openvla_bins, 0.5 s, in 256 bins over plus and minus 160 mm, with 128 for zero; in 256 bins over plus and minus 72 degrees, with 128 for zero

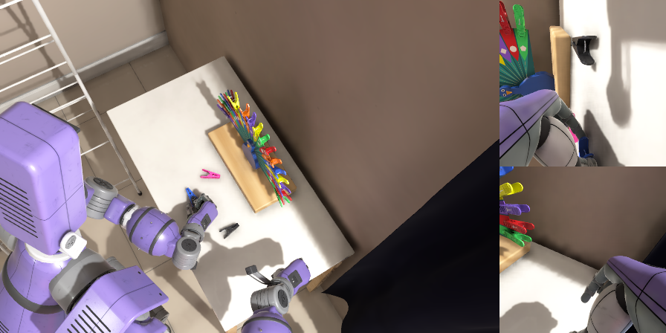R 98 280 1358, -16 15 98, 86 -46 21, 28, tips 15 17 124, 15 77 126, 7 44 74, -10 40 66. L -164 111 1518, -45 -42 79, -85 48 -22, 14, tips 15 -27 124, 15 -69 125, 6 -43 74, -10 -41 66. Base. Camera 1462, 3 -38 -93

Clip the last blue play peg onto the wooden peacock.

128 128 128 128 128 128 73 128 128 128 128 128 128 128 128 128 128 128 128 131 107 98 118 134 125 0 129 113 123 131 142 124 128 128 127 128 128 126 128 128 128
